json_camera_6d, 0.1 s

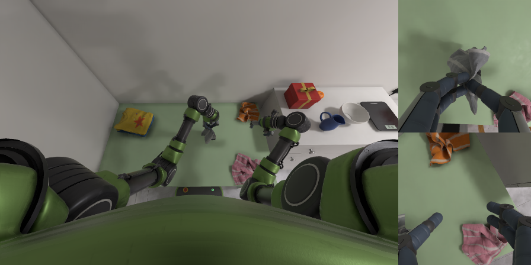R 349 -16 774, 2 24 97, 90 41 -12, 69, tips 0 -44 146, 12 42 147, -12 43 147. L 64 -37 821, 0 43 90, 100 3 -1, 0, tips 0 11 145, 12 -1 146, -12 -2 146. Base. Head 0 64. Camera 1683, 0 -43 -90
{"right": {"position": [0.349, -0.016, 0.774], "rotation": [0.429, -0.879, 0.207, 0.903, 0.411, -0.123], "gripper": 0.069, "thumb": [0.000, -0.044, 0.146], "index": [0.012, 0.042, 0.147], "middle": [-0.012, 0.043, 0.147]}, "left": {"position": [0.064, -0.037, 0.821], "rotation": [0.029, -0.902, 0.432, 1.000, 0.026, -0.013], "gripper": 0.000, "thumb": [0.000, 0.011, 0.145], "index": [0.012, -0.001, 0.146], "middle": [-0.012, -0.002, 0.146]}, "base": [0.000, 0.000, 0.000], "head": [0.002, 1.121]}

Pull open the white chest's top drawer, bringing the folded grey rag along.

{"right": {"position": [0.349, -0.016, 0.774], "rotation": [0.429, -0.879, 0.207, 0.903, 0.412, -0.123], "gripper": 0.070, "thumb": [0.000, -0.044, 0.146], "index": [0.012, 0.043, 0.147], "middle": [-0.012, 0.043, 0.147]}, "left": {"position": [0.064, -0.037, 0.821], "rotation": [0.029, -0.902, 0.432, 1.000, 0.026, -0.013], "gripper": 0.000, "thumb": [0.000, -0.006, 0.136], "index": [0.012, 0.012, 0.139], "middle": [-0.012, 0.011, 0.139]}, "base": [0.000, 0.000, 0.000], "head": [0.003, 1.120]}
